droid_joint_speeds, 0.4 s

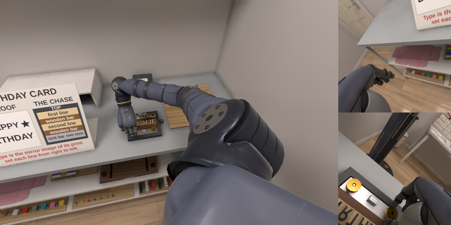R joints 38 47 -40 69 87 -106 -124, 448 -367 36, 0 0 -100, -71 71 0, 11, tips 15 28 124, 15 65 125, 7 44 71, -10 40 63, -21 39 56. L joints 57 46 -70 95 38 -62 54, 611 227 99, 0 0 -100, -100 0 0, 96, tips 15 12 123, 21 -106 124, 4 -106 125, -13 -107 122, -28 -104 102. Torso joints 796. Base. Head -60 48. Camera 89 -68 656, 33 -58 -75, -87 -50 0

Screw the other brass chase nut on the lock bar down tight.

[-0.53, 0.25, 0.48, 0.35, 0.28, 0.73, 1.15, 1.00, 0.000, 0.005, -0.003, 0.000, -0.002, -0.002, 0.000, 0.000, -0.010, 0.000, 0.002, -0.012, 0.000, 0.005, -0.009, 0.00, 0.00, 0.00, 0.00, 0.00, 0.00, 0.00, 0.00, 0.000, 0.000, 0.000, 0.000, 0.000, 0.000, 0.000, 0.000, 0.000, 0.000, 0.000, 0.000, 0.000, 0.000, 0.000, 0.000, 0.000, 0.000, 0.000, 0.00, 0.00]
